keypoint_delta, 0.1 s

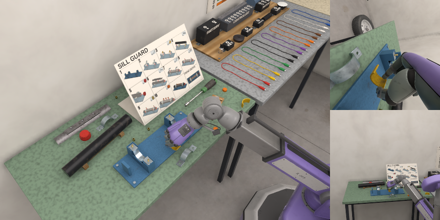R 3 869 593, -44 83 35, -64 -2 -77, 4, tips 15 30 122, 15 64 122, 7 33 71, -8 28 64, -17 31 57. Base. Camera 929, -2 75 66, 100 2 0

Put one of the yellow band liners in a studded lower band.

R494496498497500496503500503t501509498i501492498m500500500r500500499l501500501 B500500500
